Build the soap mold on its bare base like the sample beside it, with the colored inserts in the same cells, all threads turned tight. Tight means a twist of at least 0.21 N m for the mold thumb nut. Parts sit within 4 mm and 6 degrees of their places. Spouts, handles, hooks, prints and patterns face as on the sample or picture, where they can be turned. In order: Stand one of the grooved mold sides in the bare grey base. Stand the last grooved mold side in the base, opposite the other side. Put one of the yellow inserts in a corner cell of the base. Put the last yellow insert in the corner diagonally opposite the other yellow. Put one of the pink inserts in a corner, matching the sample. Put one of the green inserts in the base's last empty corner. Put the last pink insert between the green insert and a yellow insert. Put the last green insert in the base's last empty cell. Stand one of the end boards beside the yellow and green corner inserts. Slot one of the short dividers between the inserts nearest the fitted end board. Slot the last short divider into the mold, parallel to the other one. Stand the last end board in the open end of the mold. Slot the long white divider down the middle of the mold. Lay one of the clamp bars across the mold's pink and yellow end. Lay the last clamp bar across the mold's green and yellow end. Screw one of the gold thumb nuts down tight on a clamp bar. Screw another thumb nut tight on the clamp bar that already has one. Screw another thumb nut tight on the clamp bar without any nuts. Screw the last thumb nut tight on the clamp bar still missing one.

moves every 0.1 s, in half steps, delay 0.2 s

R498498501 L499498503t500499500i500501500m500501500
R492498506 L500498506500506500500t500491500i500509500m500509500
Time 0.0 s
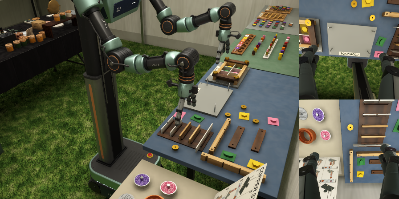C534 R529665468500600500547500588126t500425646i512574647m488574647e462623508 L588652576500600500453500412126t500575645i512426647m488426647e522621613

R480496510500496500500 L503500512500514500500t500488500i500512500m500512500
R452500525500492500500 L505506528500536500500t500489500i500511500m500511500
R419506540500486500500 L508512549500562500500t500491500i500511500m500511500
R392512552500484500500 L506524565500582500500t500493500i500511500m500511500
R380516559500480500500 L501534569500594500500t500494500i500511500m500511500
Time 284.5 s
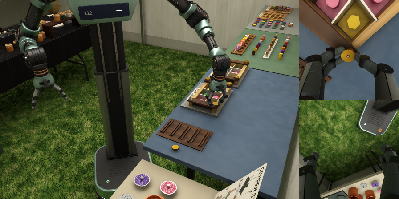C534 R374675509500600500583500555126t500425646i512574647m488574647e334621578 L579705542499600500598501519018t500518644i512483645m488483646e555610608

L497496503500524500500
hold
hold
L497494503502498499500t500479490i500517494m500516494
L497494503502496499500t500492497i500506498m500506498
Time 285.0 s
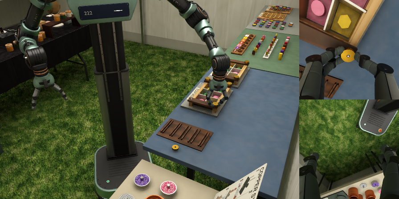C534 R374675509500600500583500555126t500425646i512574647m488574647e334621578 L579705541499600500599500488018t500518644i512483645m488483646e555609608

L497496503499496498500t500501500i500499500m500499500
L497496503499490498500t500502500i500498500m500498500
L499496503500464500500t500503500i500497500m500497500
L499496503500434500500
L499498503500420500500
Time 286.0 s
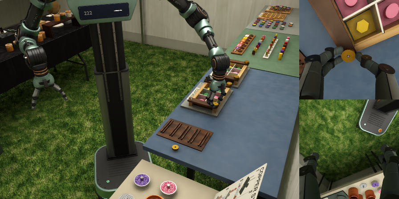C534 R374675509500600500583500555126t500425646i512574647m488574647e334621578 L578705542500600500582500557024t500521645i512481647m488480647e556609608

L499498503500516500500t500483493i500512495m500514495
L501498502500544500500t500476490i500516493m500519493
L500498500500564500500t500478490
L498498501500574500500t500476489i500518493m500519492
L498498501500578500500t500474487i500521491m500521491
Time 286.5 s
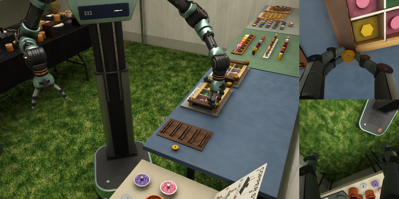C534 R374675509500600500583500555126t500425646i512574647m488574647e334621578 L578705542500600500577500564019t500519645i512483646m488482647e556609608

L498498501500576500500t500471485i500523490m500523490
L498498496497550499500t500472485i500521491
L500498494497522499500i500514494m500525489
Lt500473486i500512495
hold
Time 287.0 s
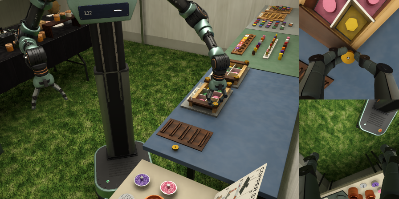C534 R374675510500600500583500555126t500425646i512574647m488574647e334621578 L579705543500600500599500511016t500518645i512489644m488481647e555609608

Lt500479490i500510496m500520492
L497496493500498500500t500493498i500503499m500507498
L499496492500494500500t500501500i500499500m500499500
L499496492500494500500t500502500i500498500m500498500
L498496494497494499500t500503500i500497500m500497500
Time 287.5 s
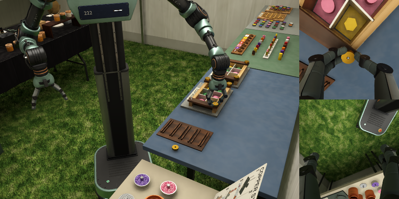C534 R374675510500600500583500555126t500425646i512574647m488574647e334621578 L579705543500600501599500510018t500519645i512488645m488480647e556609609

L498494494t500503500i500496500m500496500
L500492494t500508500i500488501m500494500
L500484496500498500500t500509500i500486501m500496500
L498476496t500505500i500488501m500499500
L491470493500492500500i500494500m500499499
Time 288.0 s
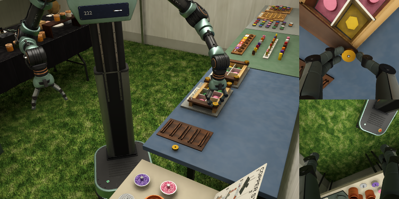C534 R374675509500600500583500555126t500425646i512574647m488574647e334621578 L579704542500600500599500513032t500525645i512479646m488474647e556609609

L479470481500484500500i500499500
L454480452500464500500i500501500
L431492425500444500500m500499500
L416498407500432500500
R497500499 L408498400500426500500
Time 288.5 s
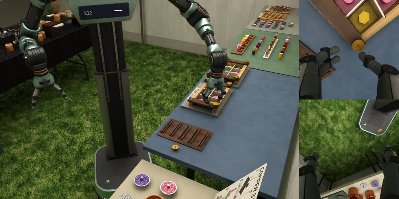C534 R374675510500600500583500555126t500425646i512574647m488574647e334621578 L570698532500600500593500538040t500529645i512472646m488473646e553613605

L409500402500426500500
L411502401500424500500
L409510402500424500500
L410522403500426500500
L409532402499424498500
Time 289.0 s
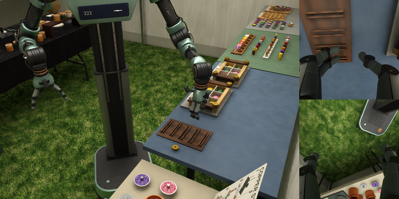C534 R374675509500600500583500555126t500425646i512574647m488574647e334621578 L549699508500600500554500584040t500529645i512472646m488473646e534630587

L411536403499426498500
L413538406500428500500
L421534416500434500500
L448522444497454499500
L470512469497474499500
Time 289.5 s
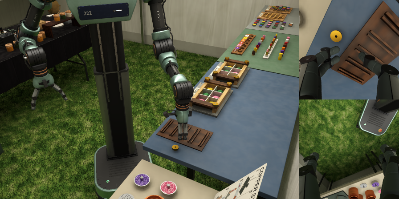C534 R374675509500600500583500555126t500425646i512574647m488574647e334621578 L526708482500600501490499600040t500529645i512472646m488473646e510634560

L490504491498488501500
hold
L502500504
hold
L501502502
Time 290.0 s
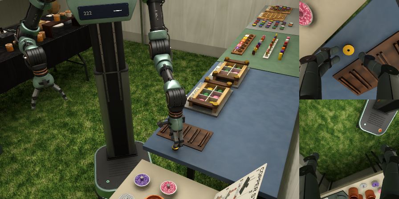C534 R374675509500600500583500555126t500425646i512574647m488574647e334621578 L520710475500600500473500596040t500529645i512472646m488473646e505631551

L501512502
L502524504
L502530504
L501528502t500496500i500504500m500504500
L501520502t500488500i500511500m500511500
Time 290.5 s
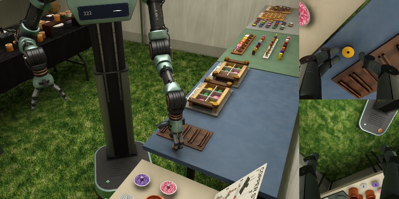C534 R374675509500600500583499555126t500425646i512574647m488574647e334621578 L520714476500600500473500596040t500529645i512472646m488473646e506630550

L501512502t500491500i500508500m500508500
Lt500493498i500506499m500506499
L501500502t500484493i500512495m500513495
Lt500476488i500518493m500519492
Lt500476488i500518493m500521491
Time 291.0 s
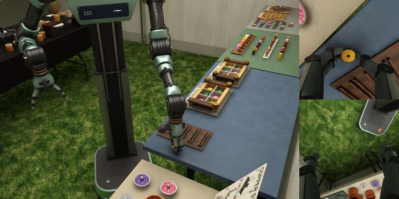C534 R374675509500600500583500555126t500425646i512574647m488574647e334621578 L520718475500600500473500596023t500520645i512481646m488480646e506629547

Lt500476488i500518493m500522491
Lt500474487i500519492m500524490
L501498502t500476489i500517493m500523491
L503498501t500482493i500513496m500518494
Lt500483493i500512496
Lm500517494
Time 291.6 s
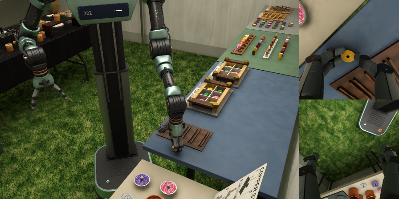C534 R374675509500600500583500555126t500425646i512574647m488574647e334621578 L521719475500600500473500596019t500518644i512484645m488480646e506629547

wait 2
L501490502t500484493i500511496m500516494
L502476504
L504446514500492500500
L510420528500480500500
L519410555500458500500t500481492i500513495m500518493
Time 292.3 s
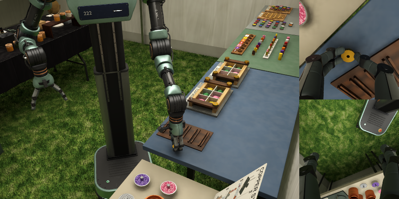C534 R374675509500600500583500555126t500425646i512574647m488574647e334621578 L521717475500600500473500596019t500518644i512483645m488481646e506629548

L528416577500442500500t500479490i500515494m500520492
L534428596500428500500t500476489i500517493m500522491
L540442611501414502500m500523491
L545462622503404501500
L546482624503402501500t500477489
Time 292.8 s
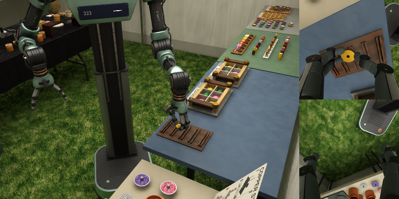C534 R373675509500600500583499555126t500425646i512574647m488574647e334621578 L526696490500600499437501578019t500518644i512484645m488481646e510636569

L545494622500402500500
L541498617500406500500
L540500616501408502500t500478490i500516494m500522491
L538500612501410502500
L539500607500414500500
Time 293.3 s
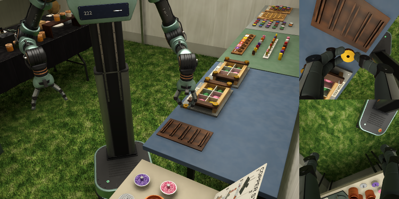C534 R374675509500600500583500555126t500425646i512574647m488574647e334621578 L537691522500600499400501503018t500518644i512484645m488481646e529630601

L537498604500418500500
L532498593500426500500
L529498583501432502500
L520498557501452502500
L511498532502472499500
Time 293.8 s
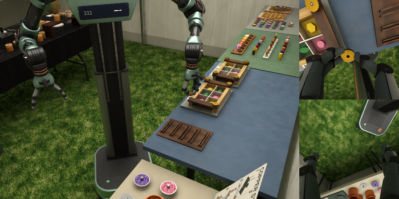C534 R374675509500600500583500555126t500425646i512574647m488574647e334621578 L546691550500600500425500433018t500518644i512484645m488481646e557599621

L505498513502486499500
Lt500479491
L501498502500500500500
hold
hold
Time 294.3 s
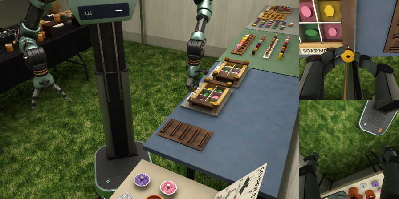C534 R374675509500600500583500555126t500425646i512574647m488574647e334621578 L549691558500600500444500417019t500518644i512484645m488481646e567584618

Li500515495m500520492
hold
L497498499
hold
Lt500480491i500514494m500519492
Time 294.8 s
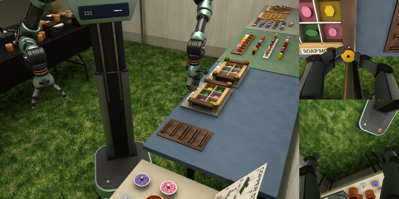C534 R374675509500600500583500555126t500425646i512574647m488574647e334621578 L549691558500600500444500417019t500518644i512484646m488481646e567584618

hold
Lt500481492
L498500501i500513495m500518493
L498506501500478500500t500488496i500508497m500514495
L500512500500466500500
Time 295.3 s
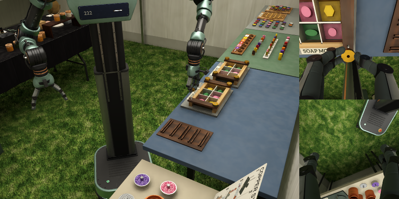C534 R374675509500600500583500555126t500425646i512574647m488574647e334621578 L549691558500600500444500417019t500518644i512484645m488481646e566584618

L500508500500476500500m500513495
hold
hold
L498498501
L498496501
